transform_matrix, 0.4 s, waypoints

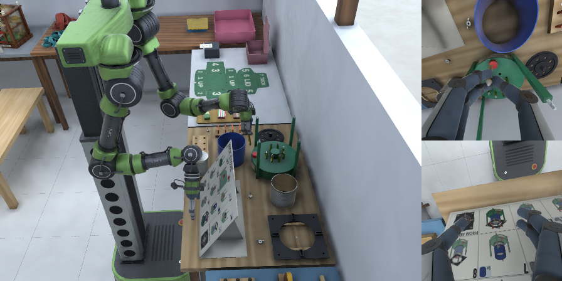R 270 -290 139, 0 0 -100, 9 100 0, 87, tips 0 -53 146, 12 52 147, -12 52 147. L 530 76 219, 13 -4 -99, 37 93 1, 0, tips 0 8 145, 12 -7 147, -12 -4 146. Base. Camera 355 -1271 1327, 0 76 -65, 100 -3 -4
right matrix: -0.996 0.088 -0.001 0.270 0.088 0.996 -0.002 -0.290 0.001 -0.002 -1.000 0.139; gripper: 0.087; thumb: 0.000 -0.053 0.146; index: 0.012 0.052 0.147; middle: -0.012 0.052 0.147
left matrix: -0.921 0.369 0.127 0.530 0.367 0.929 -0.045 0.076 -0.135 0.005 -0.991 0.219; gripper: 0.000; thumb: 0.000 0.008 0.145; index: 0.012 -0.007 0.147; middle: -0.012 -0.004 0.146
base: 0.000 0.000 0.000

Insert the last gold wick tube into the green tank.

right matrix: -0.996 0.088 0.000 0.270 0.088 0.996 -0.002 -0.289 0.000 -0.002 -1.000 0.139; gripper: 0.088
left matrix: -0.995 0.104 0.009 0.614 0.104 0.994 -0.018 0.085 -0.011 -0.017 -1.000 0.182; thumb: 0.000 0.006 0.144; index: 0.012 -0.004 0.146; middle: -0.012 -0.002 0.146
